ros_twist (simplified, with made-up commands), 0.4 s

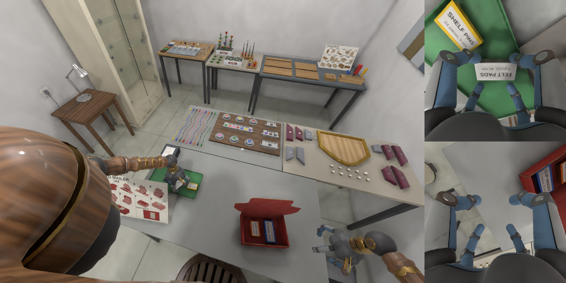R 423 -451 178, 4 13 -99, 86 49 10, 90, tips 0 -55 179, 54 0 178, 0 55 179, -54 0 179. L 514 453 34, 0 0 -100, -94 -35 0, 91, tips 0 56 179, 55 0 178, 0 -55 178, -55 0 178. Base. Camera 107 28 1132, 60 23 -77, 36 -93 0

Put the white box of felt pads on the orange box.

right_twist: {linear: {x: 0.000, y: 0.000, z: 0.000}, angular: {x: 0.00, y: 0.00, z: 0.00}}
right_gripper: {position: 0.090}
right_thumb: {thumb_x: 0.000, thumb_y: 0.000, thumb_z: 0.000}
right_index: {index_x: 0.000, index_y: 0.000, index_z: 0.000}
right_middle: {middle_x: 0.000, middle_y: 0.000, middle_z: 0.000}
right_ring: {ring_x: 0.000, ring_y: 0.000, ring_z: 0.000}
left_twist: {linear: {x: 0.001, y: 0.000, z: -0.022}, angular: {x: 0.00, y: 0.00, z: 0.00}}
left_gripper: {position: 0.093}
left_thumb: {thumb_x: 0.000, thumb_y: 0.000, thumb_z: 0.000}
left_index: {index_x: 0.000, index_y: 0.000, index_z: 0.000}
left_middle: {middle_x: 0.000, middle_y: 0.000, middle_z: 0.000}
left_ring: {ring_x: 0.000, ring_y: 0.000, ring_z: 0.000}
cmd_vel: {linear: {x: 0.000, y: 0.000}, angular: {z: 0.000}}
